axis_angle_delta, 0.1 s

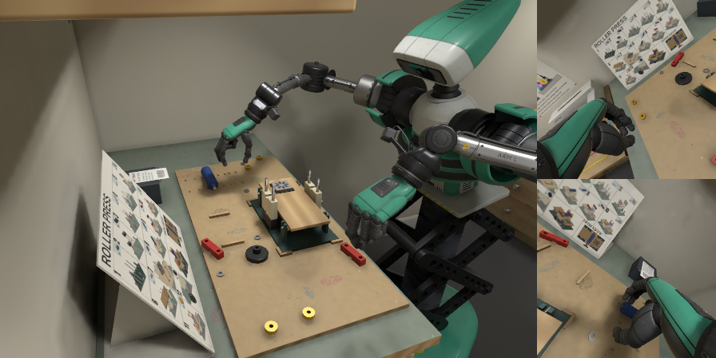R 627 -231 926, 5 0 -100, 100 -2 5, 51, tips 15 14 124, 23 80 125, 6 79 125, -10 40 66, -21 39 59. L 526 307 984, 0 0 -100, -100 0 0, 4, tips 15 -38 125, 24 -56 125, 6 -57 125, -10 -40 66, -21 -39 60. Base. Camera 898 767 1415, -31 -82 -47, -94 35 1

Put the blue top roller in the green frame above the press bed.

right position: 3.4 -4.6 -2.4; rotation: -0.27 -0.87 0.41 1.2; gripper: 4.7; thumb: 0.0 0.1 0.0; index: 0.0 -0.1 0.0; middle: 0.0 -0.2 0.0; ring: 0.0 0.0 0.0; little: -0.1 0.0 0.0
left position: 0.0 0.0 0.0; thumb: 0.0 0.0 0.0; index: 0.0 -0.1 0.1; middle: 0.0 0.0 0.0; ring: 0.0 0.0 0.0; little: 0.0 0.0 0.0
base: 0.0 0.0 0.0
